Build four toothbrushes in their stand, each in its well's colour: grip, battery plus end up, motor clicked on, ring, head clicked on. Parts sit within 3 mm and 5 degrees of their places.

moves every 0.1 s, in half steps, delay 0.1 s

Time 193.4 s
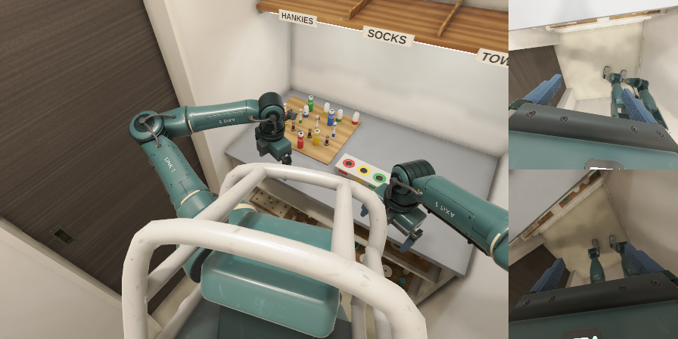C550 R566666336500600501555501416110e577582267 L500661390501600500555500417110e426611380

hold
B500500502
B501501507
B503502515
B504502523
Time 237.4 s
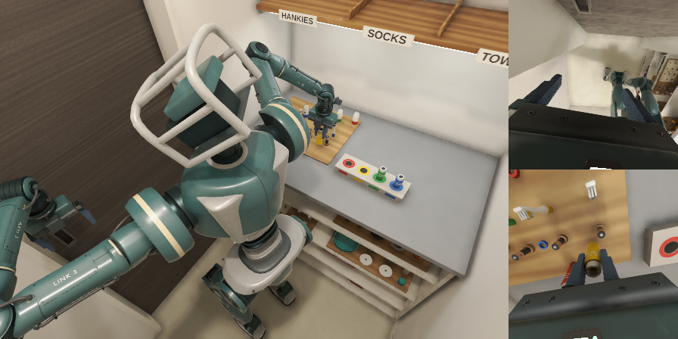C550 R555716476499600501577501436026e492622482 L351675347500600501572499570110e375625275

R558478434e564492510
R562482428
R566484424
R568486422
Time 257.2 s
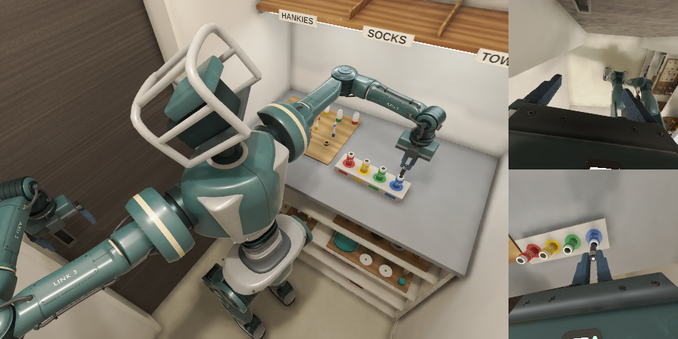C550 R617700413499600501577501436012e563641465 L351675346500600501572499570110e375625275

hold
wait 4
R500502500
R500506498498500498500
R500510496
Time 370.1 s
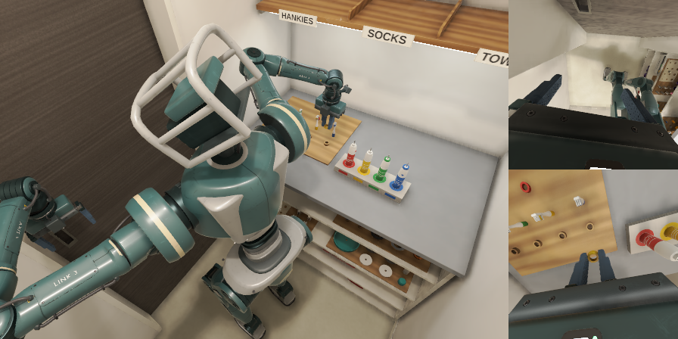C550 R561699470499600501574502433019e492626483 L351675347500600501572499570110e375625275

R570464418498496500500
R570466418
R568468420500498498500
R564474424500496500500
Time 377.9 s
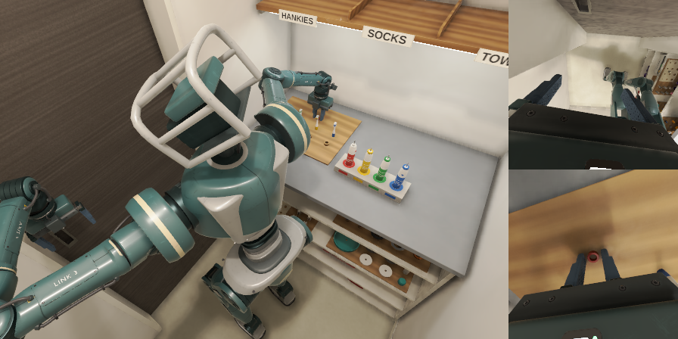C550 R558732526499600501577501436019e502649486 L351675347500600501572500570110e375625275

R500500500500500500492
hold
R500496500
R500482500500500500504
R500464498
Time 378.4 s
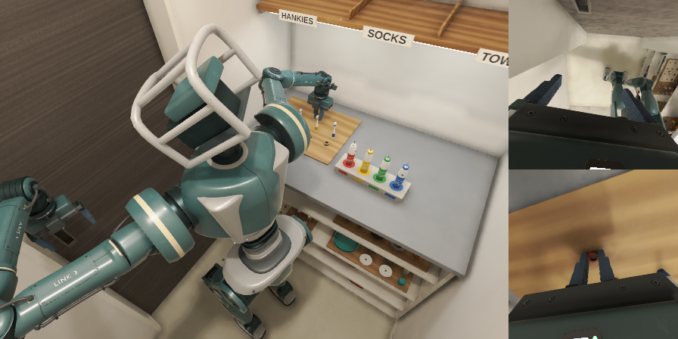C550 R558731526499600501577501436018e501648486 L351675347500600501572500570110e375625275

R502448488
R506440476
R510434458e480448496
R514432440
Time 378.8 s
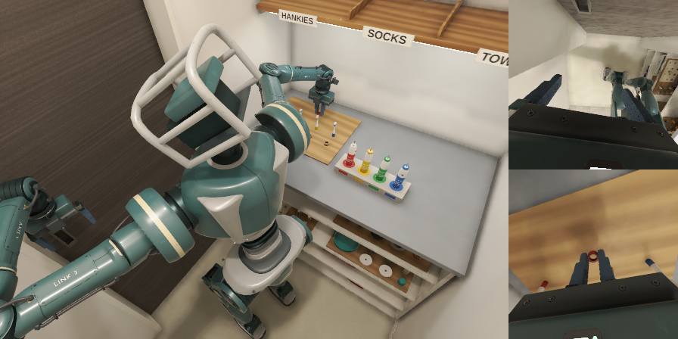C550 R560719521499600501577501436019e498640486 L351675347500600501572500570110e375626275

R518434422
R522442412
R524450404
R524456402
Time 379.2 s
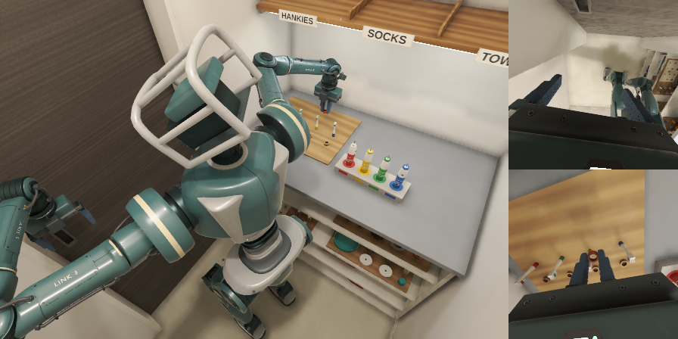C550 R564706503499600501577502436019e495631484 L351675347500600501572500570110e375626275

R524460400
R524462398e512468496
R526464396
R526464398
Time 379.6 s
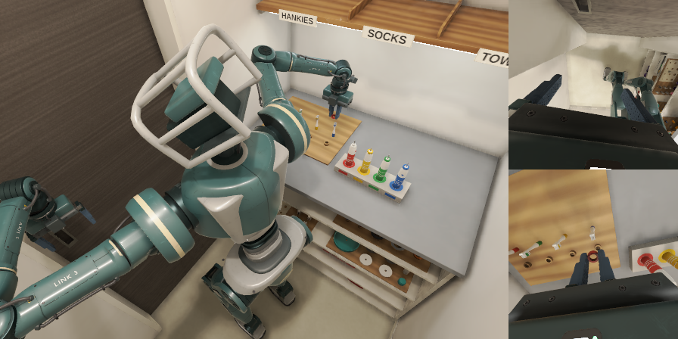C550 R569698484499600501577502436019e497624483 L351675347500600501572500570110e375626275

R526466398
R524468400
R524472404
R522478412
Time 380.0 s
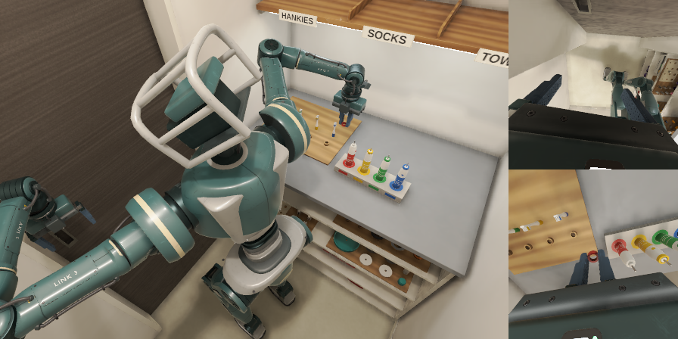C550 R574691462499600501577502436019e506621484 L351675347500600501572499570110e375626275

R518486424
R516492438
R512502458500500498500
R506512476
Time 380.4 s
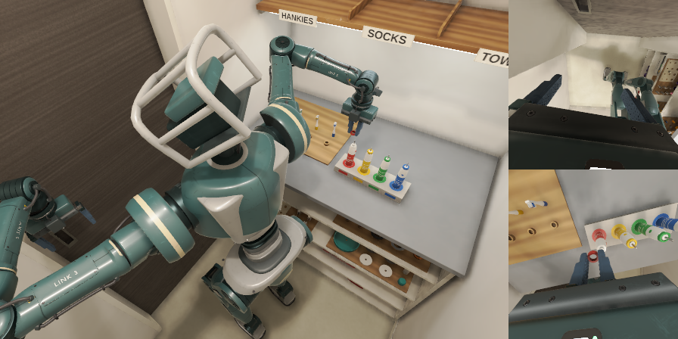C550 R578689446499600501577501436019e515620483 L351675347500600501572499570110e375626275

R502512490
R500508496
hold
R500502500
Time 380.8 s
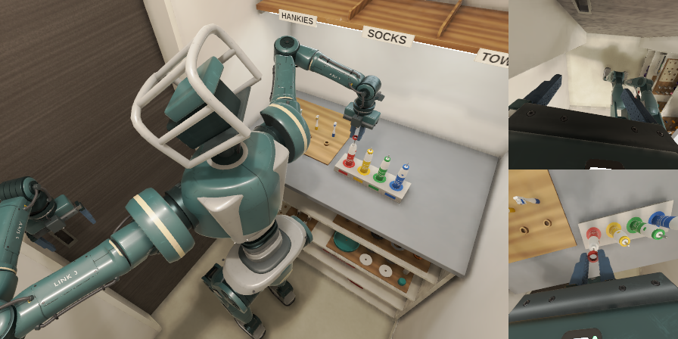C550 R578691445500600501577501436019e516620483 L351675347500600501572500570110e375626275

hold
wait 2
R502506500500500502500
R502514500
R502520500
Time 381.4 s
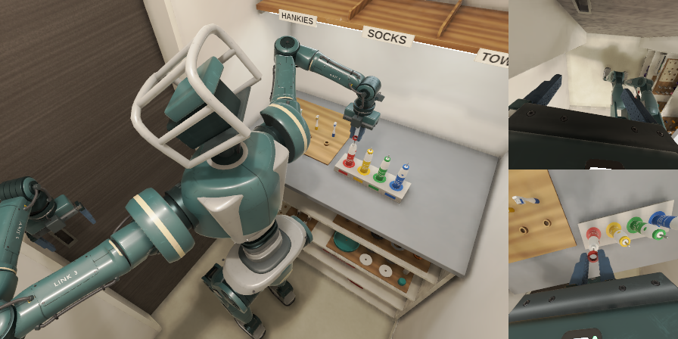C550 R579692445499600501577502436019e517621483 L351675347500600501572500570110e375626275

R500522500
R498520500
R500518500
R502516500
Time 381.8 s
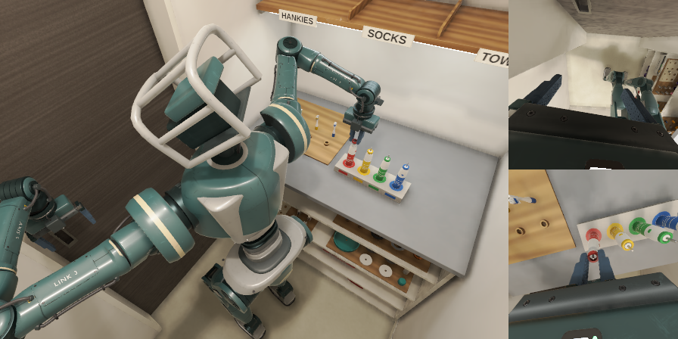C550 R579696445499600501577502436019e518621483 L351675347500600501572499570110e375626275

R502514502
R500510502
R500508500
R500508500
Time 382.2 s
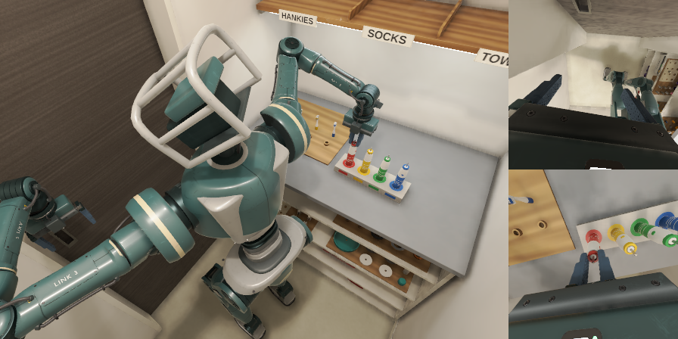C550 R579699445499600501577502436019e519622483 L351675347500600501572500570110e375626275

R500506500
R500504500
hold
hold
R500500500
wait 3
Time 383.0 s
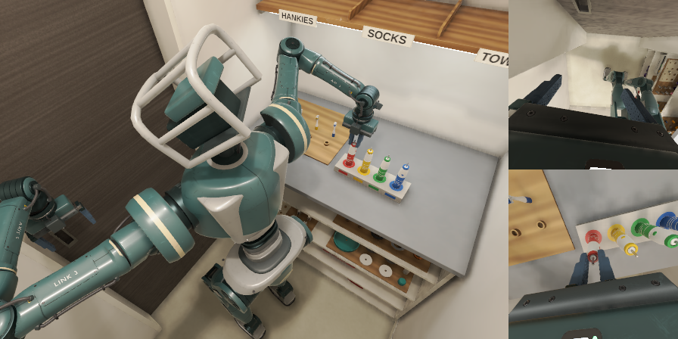C550 R579699445499600501577502436019e519622483 L351675347500600501572499570110e375626275

R500500500500500500513
hold
hold
hold
R500494500
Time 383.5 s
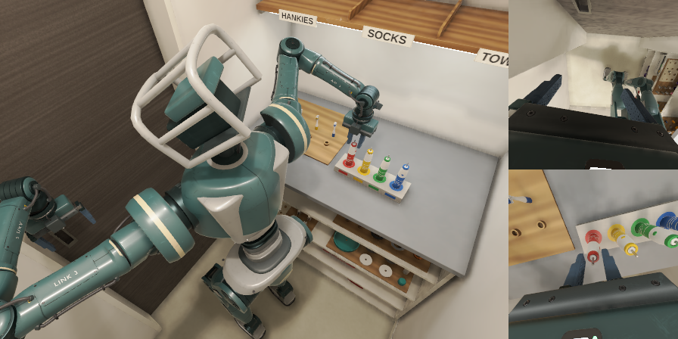C550 R579699445499600501577502436032e519622483 L351675347500600501572500570110e375626275

R500480502
R498466510
R496454524
R494458546
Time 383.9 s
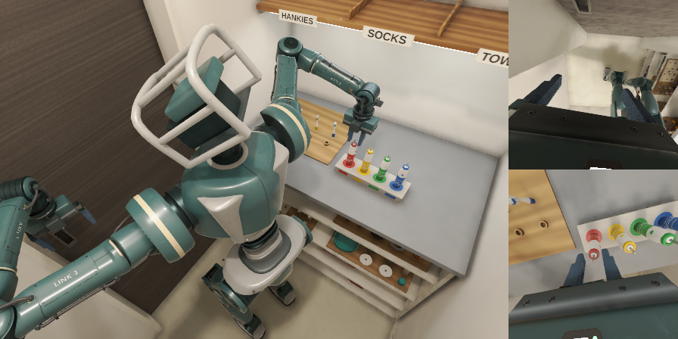C550 R579694447499600501577502436032e515621483 L351675347500600501572500570110e375626275

R490478572498498500500
R488502590
R486520600500498500500
R484534602502496500500
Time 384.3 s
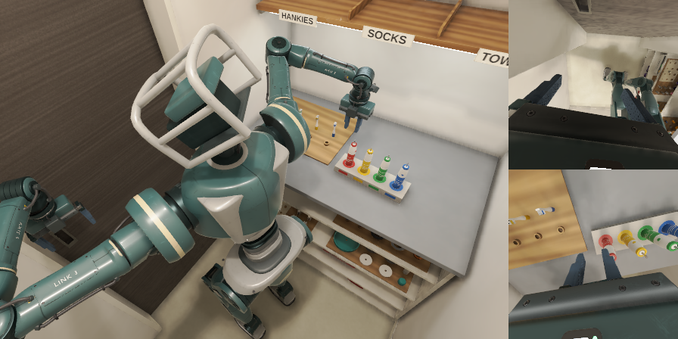C550 R576692465499600500577501437032e505621484 L351675347500600501572500570110e375626275

R484542602
R486544598500498500500
R488546590500498500500
R488546576
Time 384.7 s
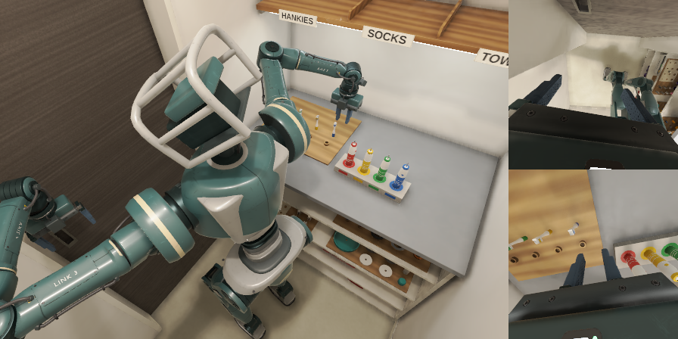C550 R573701486499600500579501438032e501626485 L351675347500600501572499570110e375626275

R492544552
R496536530
R500522514
R500512504
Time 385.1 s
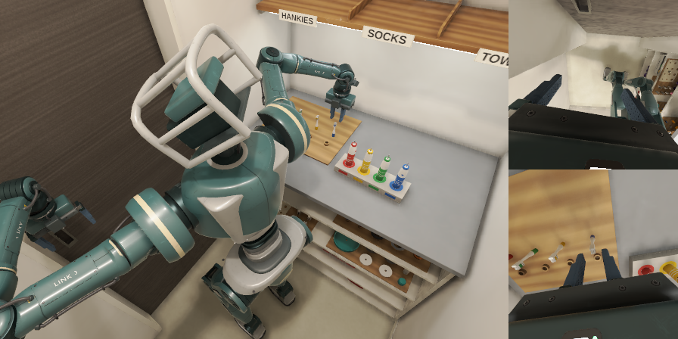C550 R571708494499600500579501438032e501630485 L351675347500600501572499570110e375626275

hold
hold
hold
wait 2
R502520498
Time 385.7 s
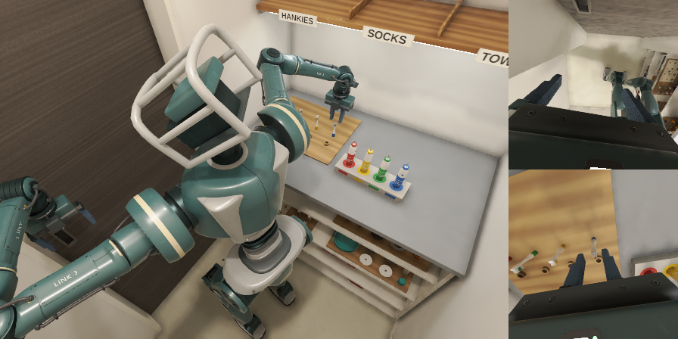C550 R571709494499600500579501438032e501630485 L351675347500600501572500570110e375626275

R502544498
R502562500
R500570500
R500570500
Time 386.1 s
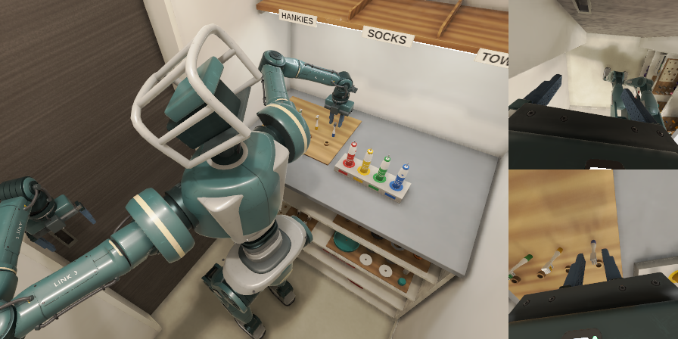C550 R572721494499600500579501438032e504636486 L351675347500600501572499570110e375626275

R500564500e516520502
R502548498e518518502
R500530500502498500500e510514502
R500514500e504506500 Le500498500
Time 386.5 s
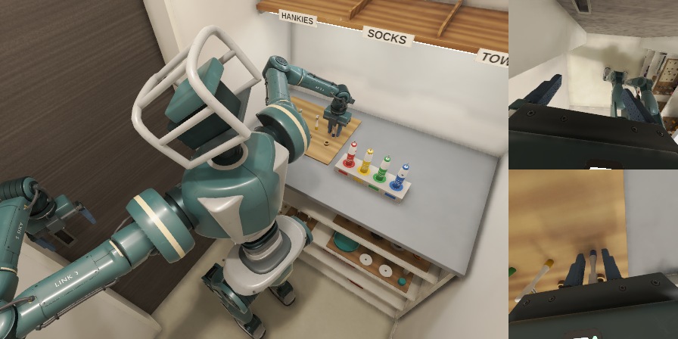C550 R572732494499600501579502439032e507640487 L351675347500600501572499570110e375625275

R500506500
hold
R500496500500500500468
R500500500
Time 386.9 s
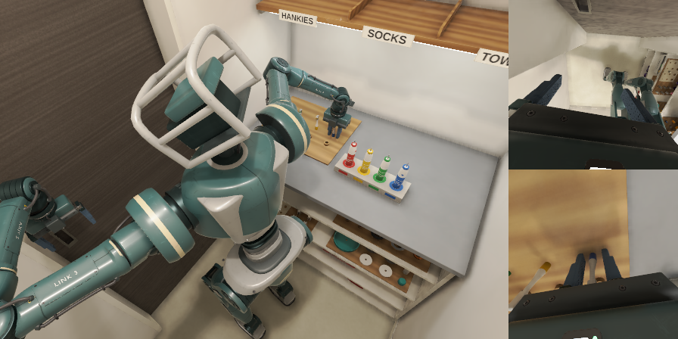C550 R572732494499600501579502439032e507640487 L351675347500600501572499570110e375626275

hold
hold
hold
hold
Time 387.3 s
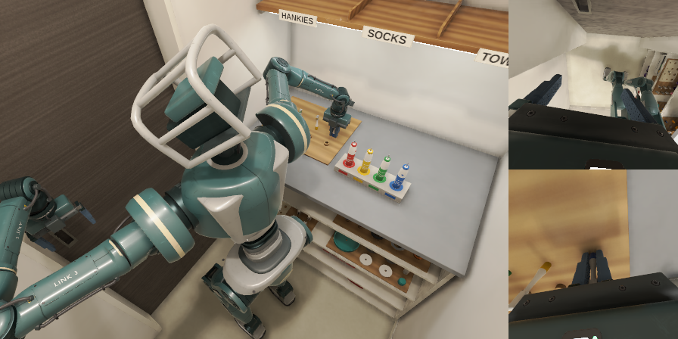C550 R572732494499600501579502439012e507640487 L351675347500600501572500570110e375626275

R500498500
R500490500
R500478500
R502466498
R504458492
